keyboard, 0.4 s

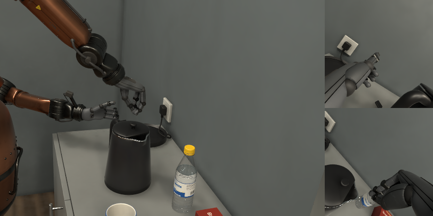R -47 423 962, 9 100 4, 93 -9 34, 0, tips 12 40 102, 20 41 105, 3 41 105, -10 42 102. L -142 572 1197, 65 1 -76, -76 0 -65, 0, tips 54 -80 67, 20 -68 88, 4 -70 93, -11 -66 89. Camera 725, 4 39 92, 100 -9 0

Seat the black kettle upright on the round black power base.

R> a1 s9 thumb -2 -8 0 index 1 6 2 middle -1 9 1 ring -1 8 2 L> d4 f1 s7
